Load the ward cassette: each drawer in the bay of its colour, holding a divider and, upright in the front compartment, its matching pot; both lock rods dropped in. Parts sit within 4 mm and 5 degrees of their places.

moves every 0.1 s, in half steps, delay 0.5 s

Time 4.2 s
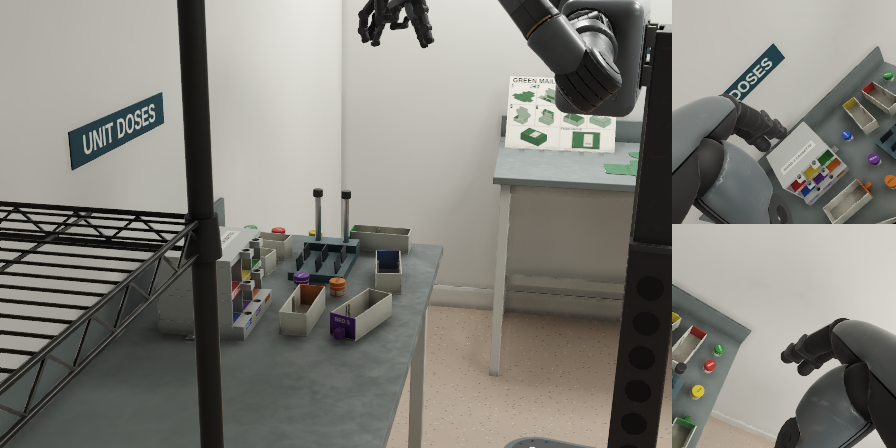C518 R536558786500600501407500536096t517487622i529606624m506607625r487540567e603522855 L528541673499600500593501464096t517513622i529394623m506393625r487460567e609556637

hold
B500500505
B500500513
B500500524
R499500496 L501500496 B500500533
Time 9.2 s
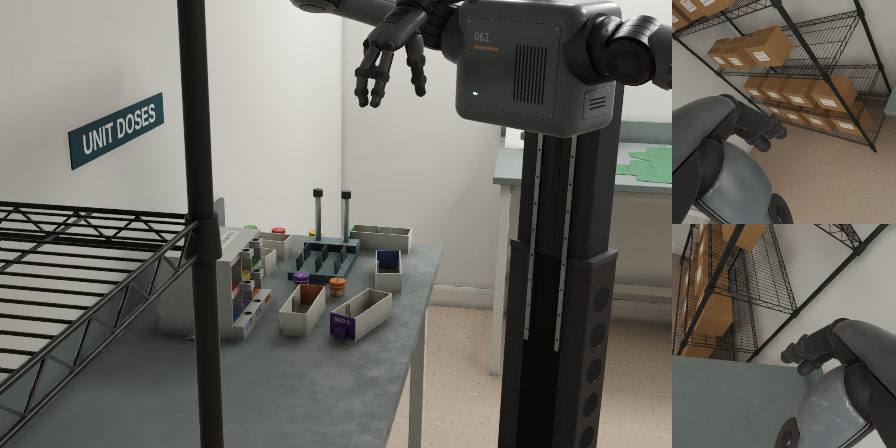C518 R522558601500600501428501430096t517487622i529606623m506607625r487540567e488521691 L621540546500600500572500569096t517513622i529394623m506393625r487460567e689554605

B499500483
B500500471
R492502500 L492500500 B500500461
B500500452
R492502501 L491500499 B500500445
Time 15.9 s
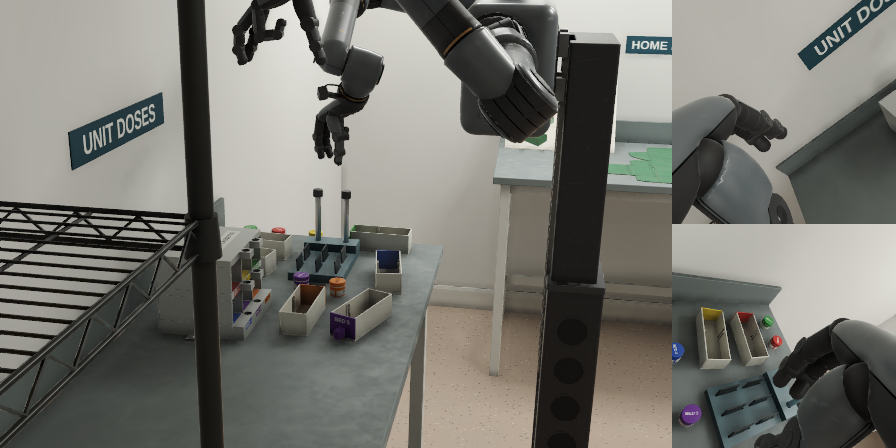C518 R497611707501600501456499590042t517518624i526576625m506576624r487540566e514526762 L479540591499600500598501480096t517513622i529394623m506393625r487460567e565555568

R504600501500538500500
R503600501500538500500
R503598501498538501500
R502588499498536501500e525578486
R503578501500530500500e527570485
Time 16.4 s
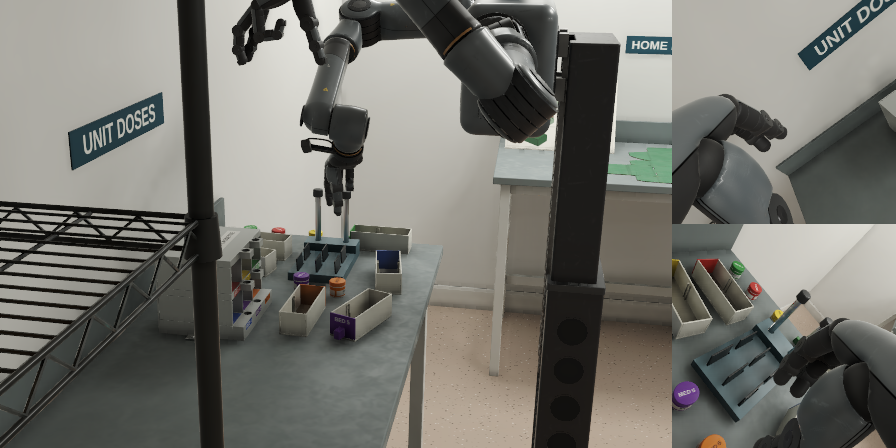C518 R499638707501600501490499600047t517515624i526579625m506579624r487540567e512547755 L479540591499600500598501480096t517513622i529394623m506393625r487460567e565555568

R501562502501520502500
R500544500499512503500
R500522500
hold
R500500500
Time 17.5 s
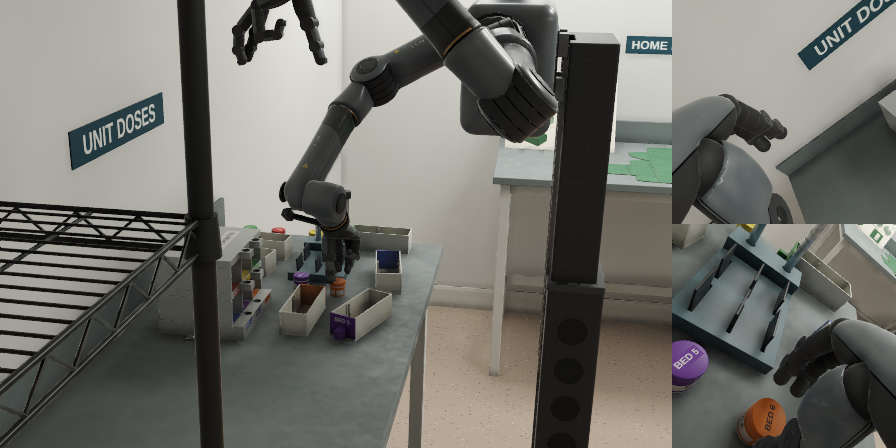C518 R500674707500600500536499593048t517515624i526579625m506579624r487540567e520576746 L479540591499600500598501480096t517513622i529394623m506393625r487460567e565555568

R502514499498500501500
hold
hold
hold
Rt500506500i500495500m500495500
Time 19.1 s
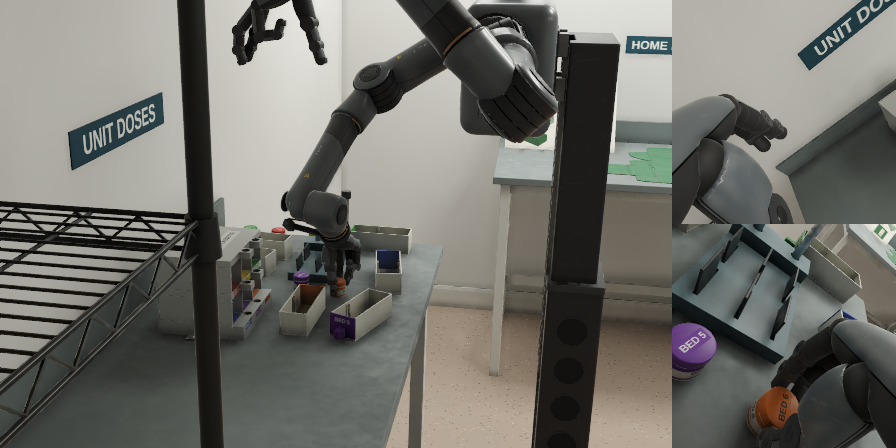C518 R500680707500600500536500593031t517523624i526571625m506570625r487540567e522579744 L479540591499600500598501480096t517513622i529394623m506393625r487460567e565555568

R501494502i500494498r500500497
R500484500500504500500m500496499r500500497
R500480500500510500500r500500497
R500482500500518500500r500500497
R498486501500526500500r500500497
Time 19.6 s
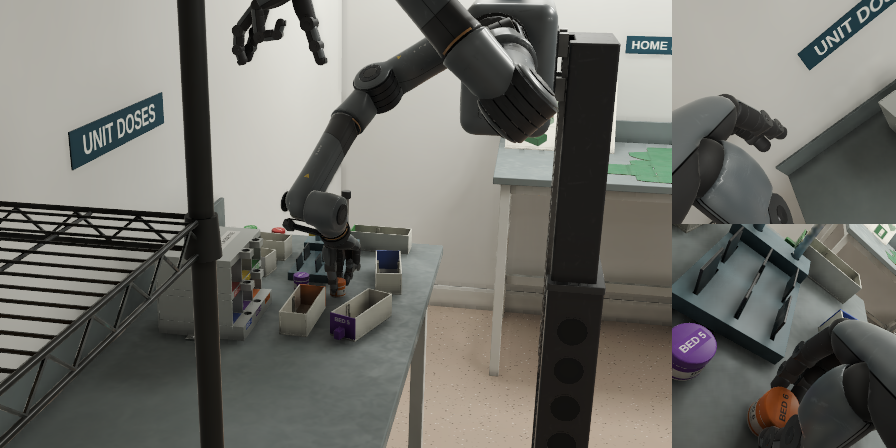C518 R500680707500600500536500593029t516524624i526570625m506569624r487540565e522579744 L479540591499600500598501480096t517513622i529394623m506393625r487460567e565555568

R497484499499532498500t502510498i499494499
R499484498499534498500r500501498
R499484498500536500500r500501498
R499484496500538500500i499493499
R496482495500538500500r500501499
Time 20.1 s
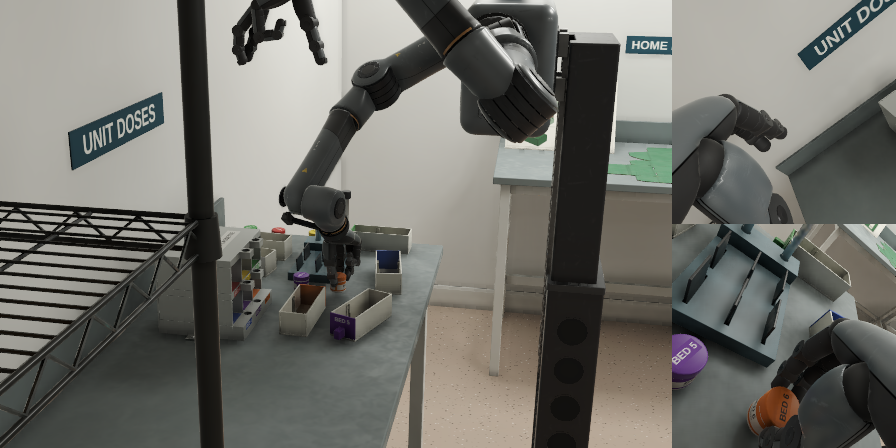C518 R500676707500600500542500591029t516524623i526570624m506568624r487540561e521578745 L479540591499600500598501480096t517513622i529394623m506393625r487460567e565555568

R496484493500536500500t501511498
R496484493500536500500m500496499r500502499
R496486493500538500500
R495486491500538500500i499492498
R495488491499536498500
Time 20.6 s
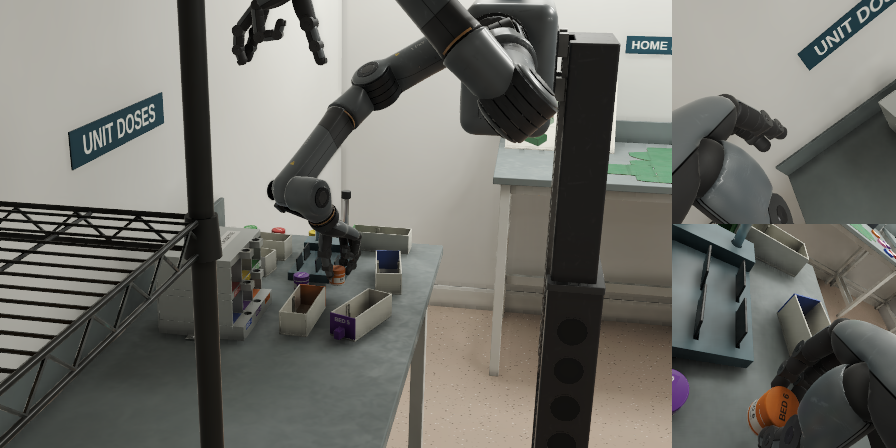C518 R500672706500600499569500572029t517524623i526570625m506568624r487541557e521578748 L479540591499600500598501480096t517513622i529394623m506393625r487460567e565555568

R494488489499536498500
R494488489500538500500
R492488488500538500500
R492492488500536500500
R492492488500536500500
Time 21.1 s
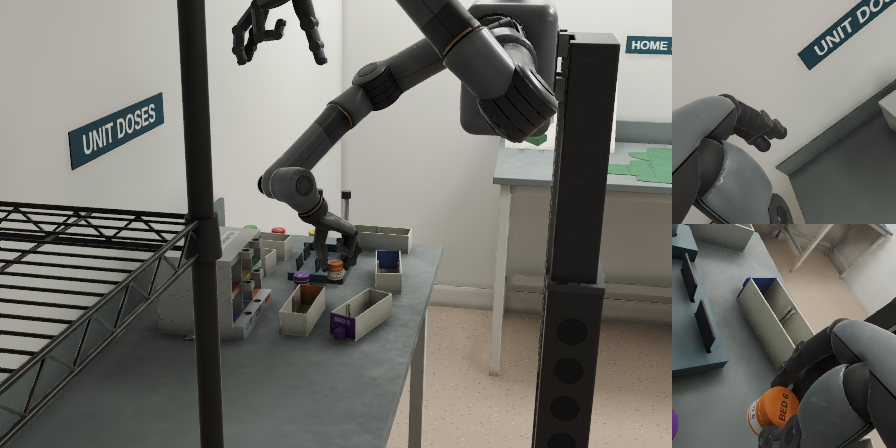C518 R499668704500600500590500544029t517524624i526570625m506568624r486543556e521579750 L479540591499600500598501480096t517513622i529394623m506393625r487460567e565555568

R493492485498538501500
R493492485498536501500
R493494485500536500500
R491494486500538500500
R491494486500538500500
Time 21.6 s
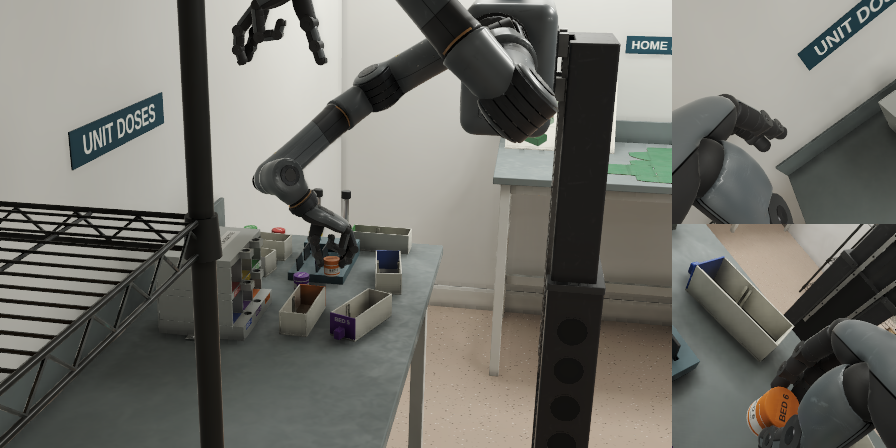C518 R497665701500600500599500515028t517523624i526569625m506568624r486543556e522580752 L479540591499600500598501480096t517513622i529394623m506393625r487460567e565555568

R491494486500536500500
R491496486500536500500
R491498486500538500500
R493496485498538501500
R493496485498536501500
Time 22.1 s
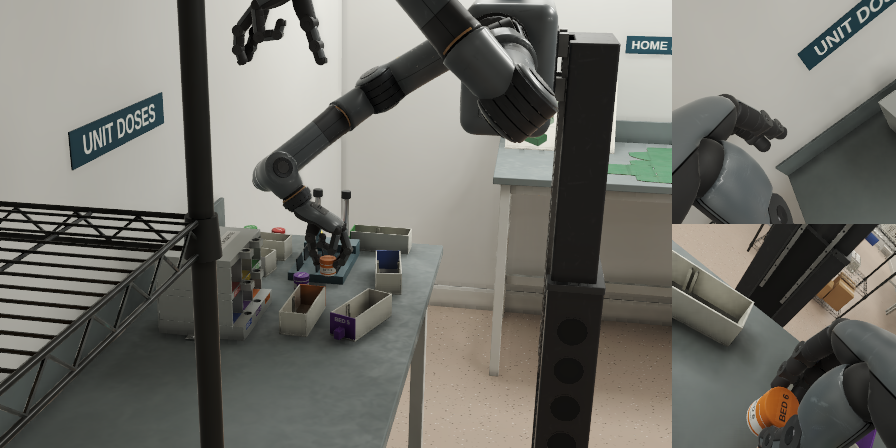C518 R495663697500600500598500480028t517523624i526569625m506568624r486543556e523582756 L479540591499600500598501480096t517513622i529394623m506393625r487460567e565555568

R491498486500536500500
R491498484500538500500
R491498484500538500500
R491498486498536501500
R491498486498536501500
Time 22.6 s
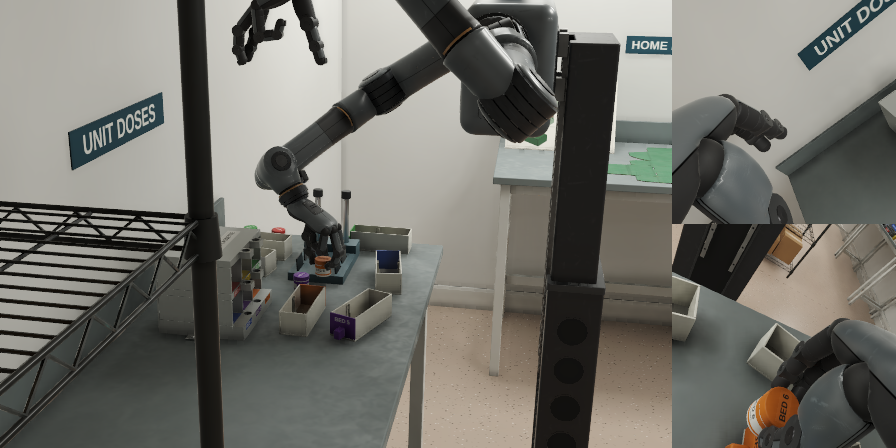C518 R492662693500600500583500445028t517523624i526569625m506568624r486543556e525584761 L479540591499600500598501480096t517513622i529394623m506393625r487460567e565555568

R491500486500538500500
R493500483500536500500
R493498483500536500500e513510515
R493498485498538501500t503512498
R491500486498538501500
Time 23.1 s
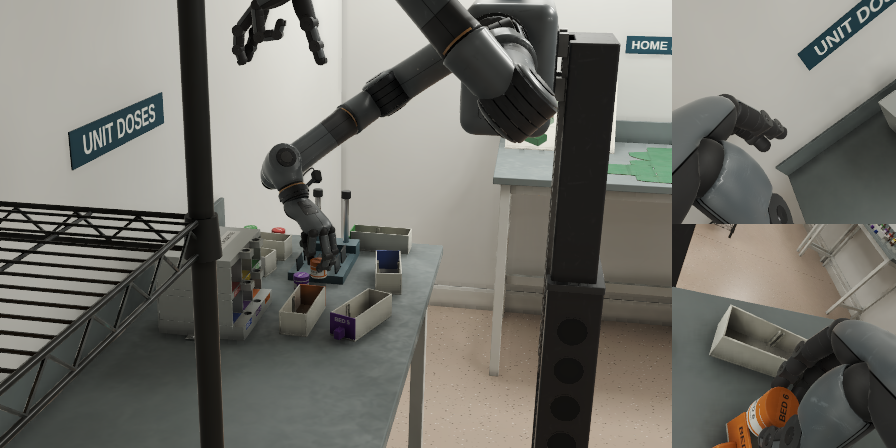C518 R490661688500600500560500420028t517523624i526569625m506568624r486543556e528586765 L479540591499600500598501480096t517513622i529394623m506393625r487460567e565555568

R491500486500536500500
R493502485500536500500
R493502483500536500500
R491502484500536500500
R491502486500534500500
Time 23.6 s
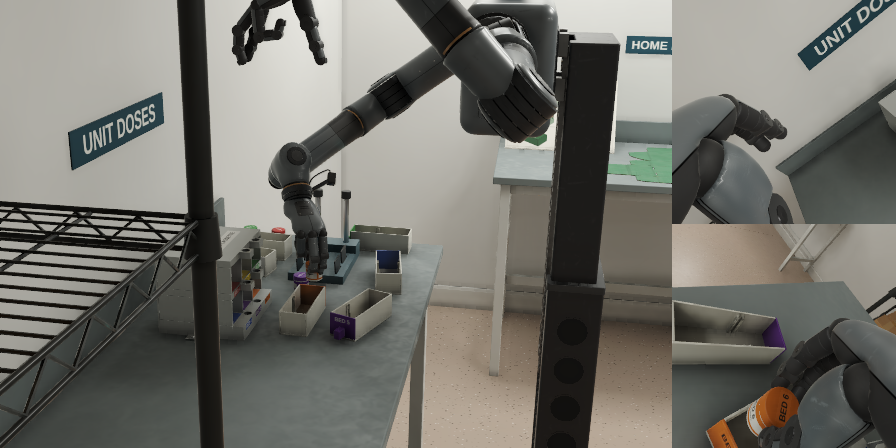C518 R488661684500600500528500404028t517523624i526569625m506568624r486543556e531588770 L479540591499600500598501480096t517513622i529394623m506393625r487460567e565555568

R495504491501530502500t500511497m500497499
R496508495501522502500
R499516496500512500500
R501516497500506500500
hold
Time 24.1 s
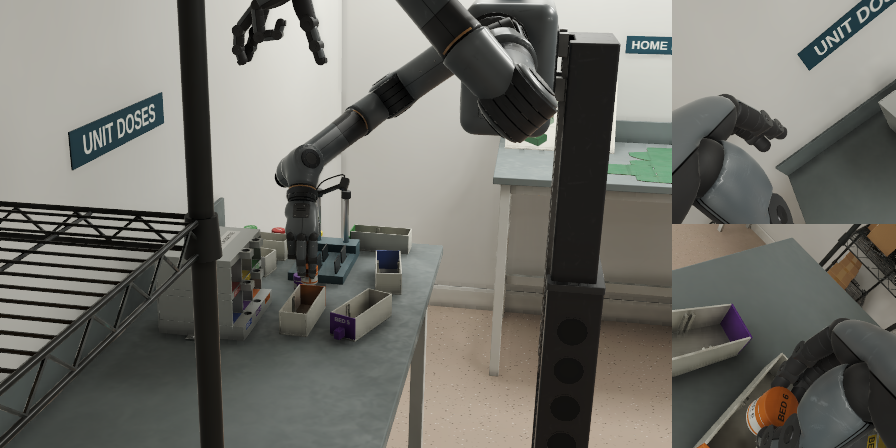C518 R485662680500600500494500400028t518523624i526569625m506568624r486543556e531588772 L479540591499600500598501480096t517513622i529394623m506393625r487460567e565555568

hold
hold
R498510501
R496522499500498500500
R497530499
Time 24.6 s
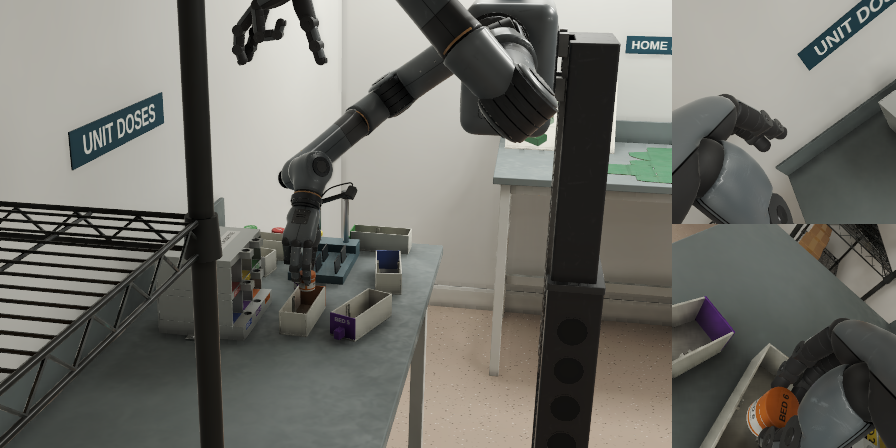C518 R485665678500600501477500403028t517523623i526569625m506568624r486543556e531588772 L479540591499600500598501480096t517513622i529394623m506393625r487460567e565555568

R499534498
R500538500
R500538500
R501534502
R500528500
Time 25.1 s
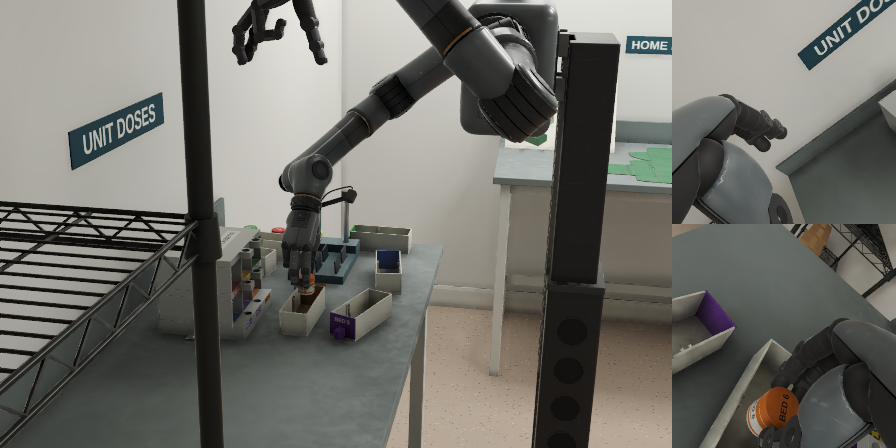C518 R484667679499600501477501403028t517523623i526569625m506568624r486543556e532589771 L479540591499600500598501480096t517513622i529394623m506393625r487460567e565555568

R502518499
hold
R500500500
hold
Rt502509499i500494499m500498500
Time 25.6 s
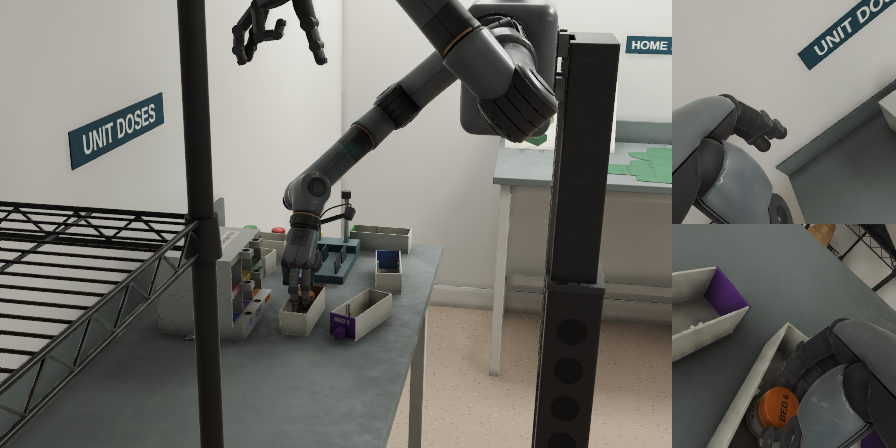C518 R484677678500600501478501403028t517523623i526569625m506568624r486543556e534594766 L479540591499600500598501480096t517513622i529394623m506393625r487460567e565555568

Rt501503500i500498500m500499500
Rt500499500i500501500m500501500
Rt500499500i500501500m500501500
Rt500498500i500502500m500502500
Rt500498500i500502500m500503500
hold
Rm500503500r500499502
R500498500502500499500i500501500r500498506
R501496497513500496500r500497506
R500494494527500493500r500498507
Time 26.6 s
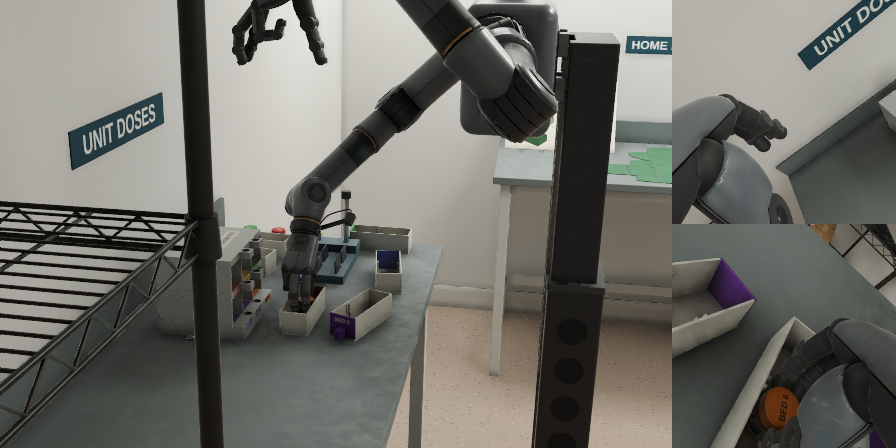C518 R484679678499600501478500403033t517521624i526571625m506570625r486543556e535595765 L479540591499600500598501480096t517513622i529394623m506393625r487460567e565555568

R498492494535500493500r500499505
R498492494537500492500
R499494498537500492500t500501500r500500502
R502494499535500493500
R503494501535500493500
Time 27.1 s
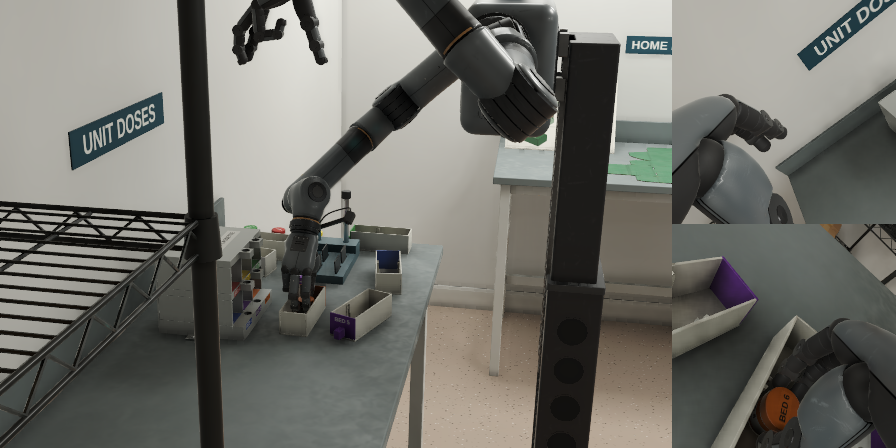C518 R484679678501600507478507403037t517520624i526573625m506573625r487541562e533593764 L479540591499600500598501480096t517513622i529394623m506393625r487460567e565555568

R501494502531500492500
R502494506520500496500
R504496511
R506500517
R506500517
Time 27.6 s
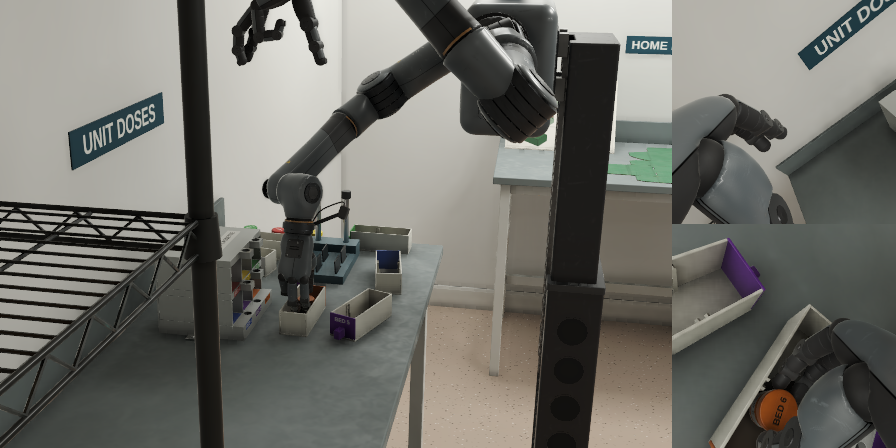C518 R484677679508591540479541411036t517520624i526573625m506573625r487540566e524584749 L479540591499600500598501480096t517513622i529394623m506393625r487460567e565555568

R504500511
hold
hold
hold
hold
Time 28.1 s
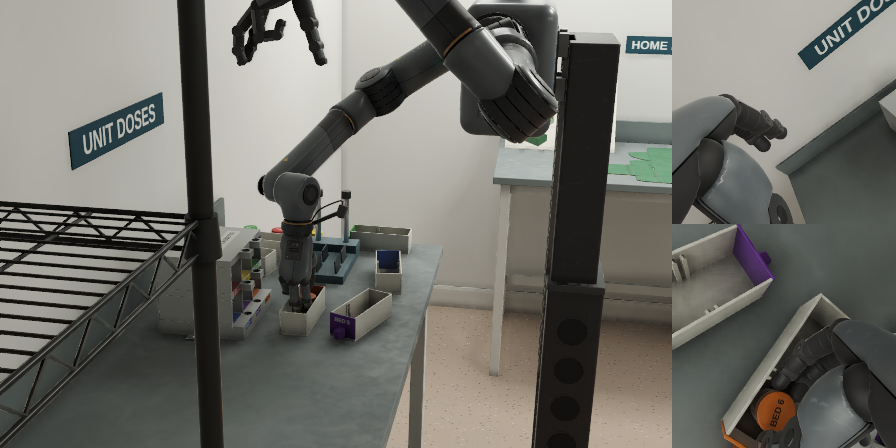C518 R485676682511586551480552417036t517521624i526573625m506573625r487540567e523581743 L479540591499600500598501480096t517513622i529394623m506393625r487460567e565555568

hold
R499486498t500505500i499494500m500495500
R499474496
R499464496t500505500i499494500m500495500
R500460500500498500500t500504500i499494500m500495500
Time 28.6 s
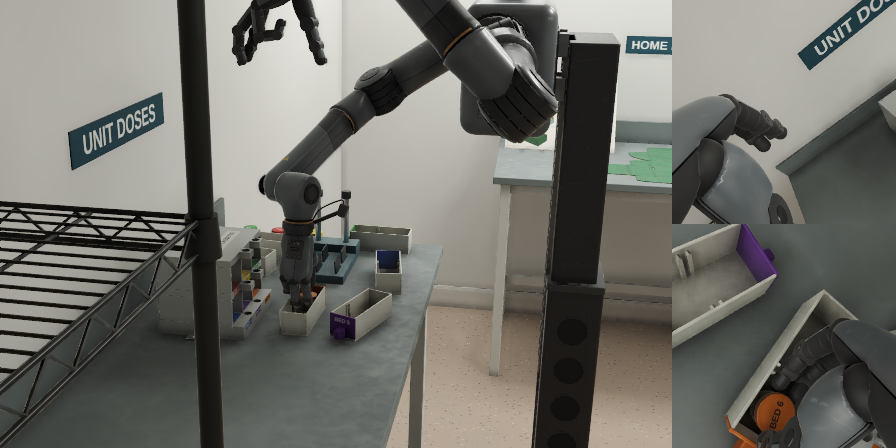C518 R485676683511586551480552417036t517521624i526573625m506573625r487540567e523581744 L479540591499600500598501480096t517513622i529394623m506393625r487460567e565555568

R503470510497490499500t500504500m500495500
R506482519494484500500t500504500
R511492528492476501500t500504499i500497499m500498499
R512496536490470501500t500501500i500500499m500499500
R513498540489466499500i500501500
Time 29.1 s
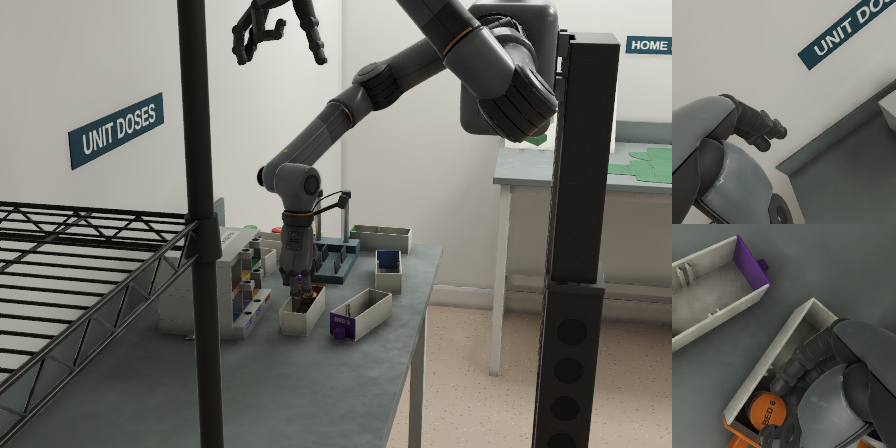C518 R485670682510586550481551416025t517526624i525567625m506568625r487540567e521578746 L479540591499600500598501480096t517513622i529394623m506393625r487460567e565555568

R514498542489466499500
R514500542489466499500
R514500542489466497500t500501500
R513500540488466495500
R512500542491466497500
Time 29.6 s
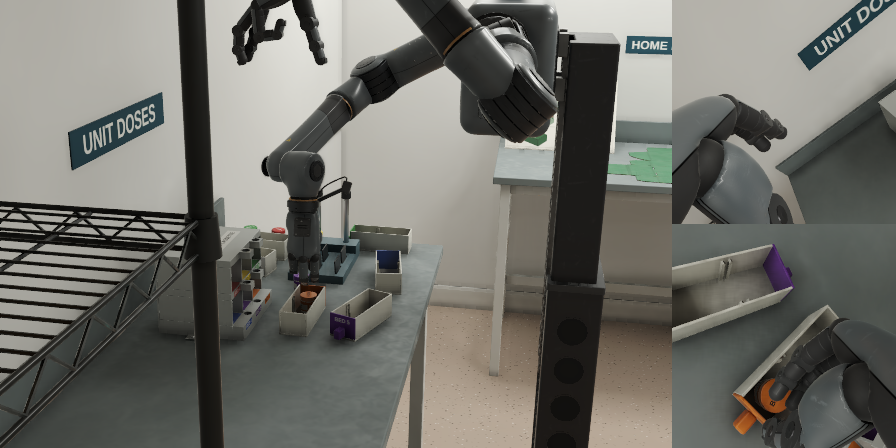C518 R487667687501589546495546412015t517531623i525562624m506563624r487540567e520576757 L479540591499600500598501480096t517513622i529394623m506393625r487460567e565555568

R512500542491466497500
R514500542490466495500
R514500542489466493500
R512500542491466492500
R509500541491466492500
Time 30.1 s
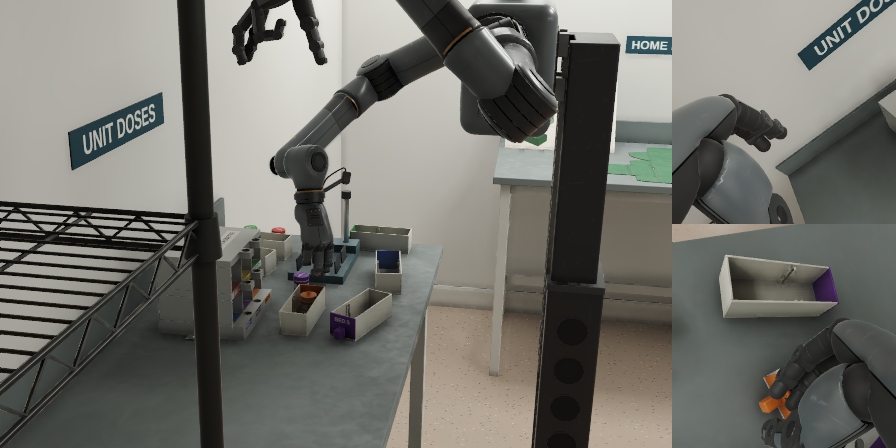C518 R490666698490593535525536410017t517530624i525564625m506563625r487540567e524578771 L479540591499600500598501480096t517513622i529394623m506393625r487460567e565555568

R509500541491466492500
R511500541491464492500
R512500542493464492500
R512500542493466492500
R509500541495466491500
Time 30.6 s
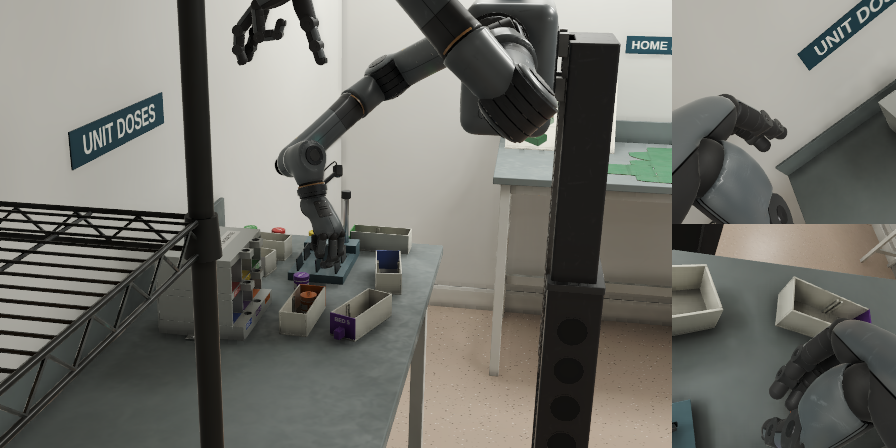C518 R493666710485597520557525421016t517530624i525564625m506563625r487540567e529579780 L479540591499600500598501480096t517513622i529394623m506393625r487460567e565555568

R509500541494466489500
R509500541494466489500
R511502541496466489500
R509502539497466490500
R509506533498470492500
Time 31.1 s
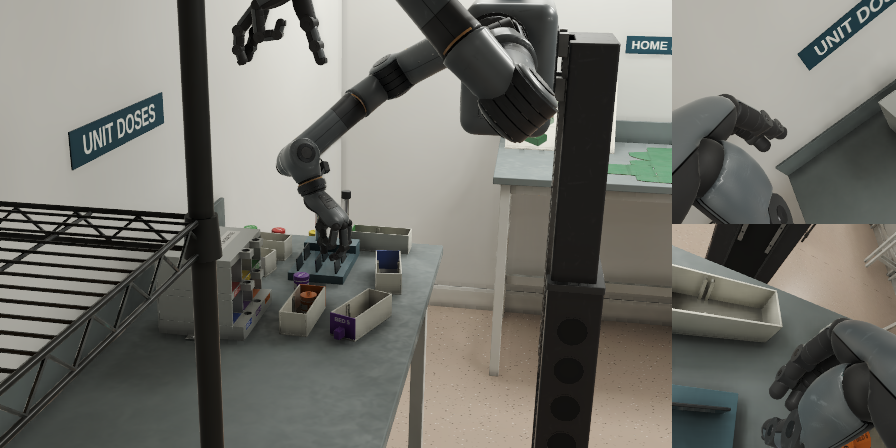C518 R497666720488599508580514442016t517530624i525564625m506563625r487540567e532579785 L479540591499600500598501480096t517513622i529394623m506393625r487460567e565555568

R506510525499476492500
R503518516500484494500
R502520506499492498500
R503514501500496500500
hold
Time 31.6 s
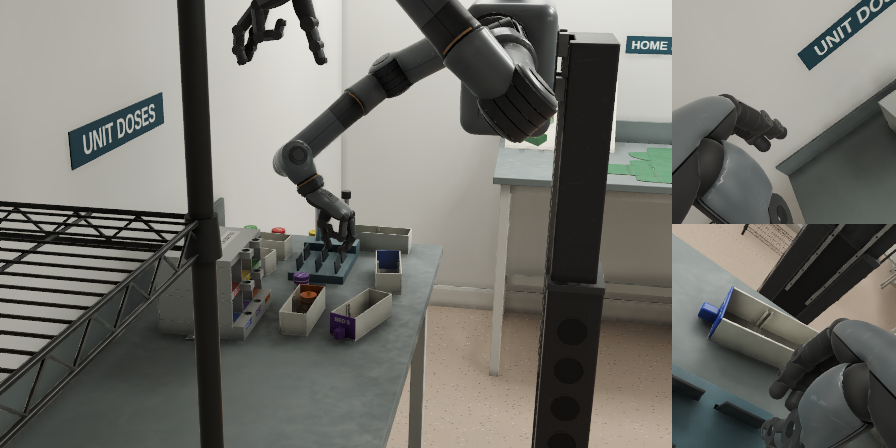C518 R499667731496600500595504470016t517530624i525564625m506563625r487540567e532578785 L479540591499600500598501480096t517513622i529394623m506393625r487460567e565555568

R500500500
hold
R500502500
R499510498
R499520498
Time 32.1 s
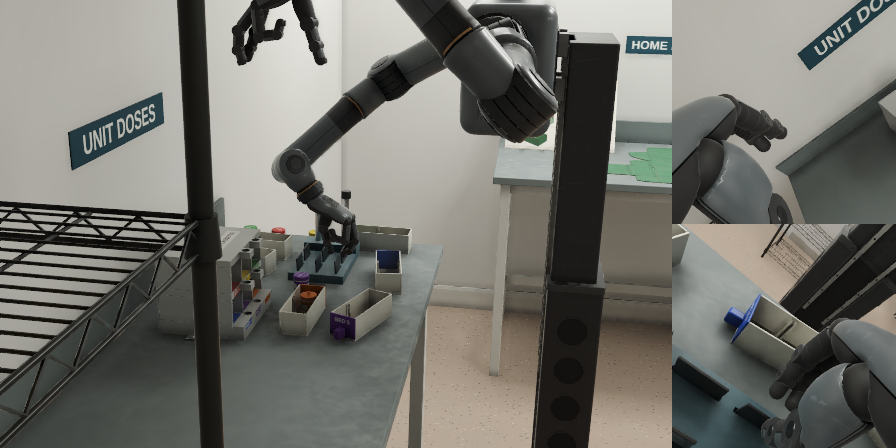C518 R500670734499600499598500481016t517530624i525564625m506563625r487540567e531579783 L479540591499600500598501480096t517513622i529394623m506393625r487460567e565555568

R499524498502502499500
R499524498
R499514498500500500500
hold
hold
Rt500503500i500497500m500497500
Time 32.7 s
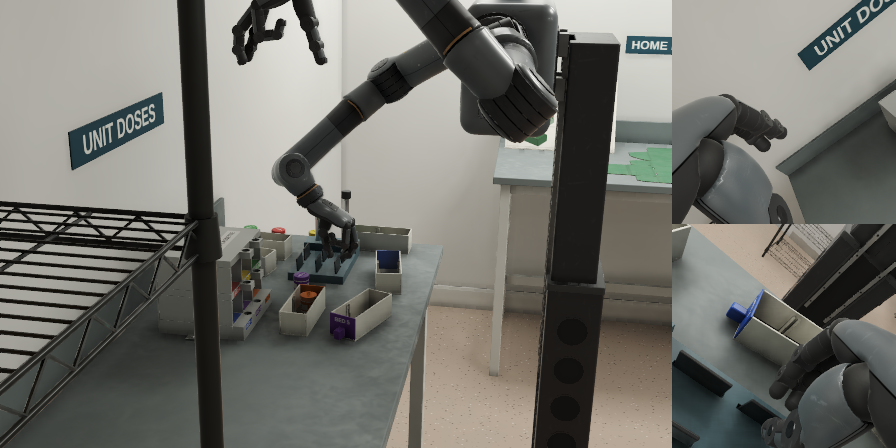C518 R500673733500600500598500480016t517530624i525564625m506563625r487540567e531581781 L479540591499600500598501480096t517513622i529394623m506393625r487460567e565555568

Rt500505500i499495500m500495500
Rt500505500i499494500m500495500
Rt500505500i499494500m500495500
Rt500505500i499494500m500495500
Rt500505500i499494500m500495500
R500498500t500505500m500495500
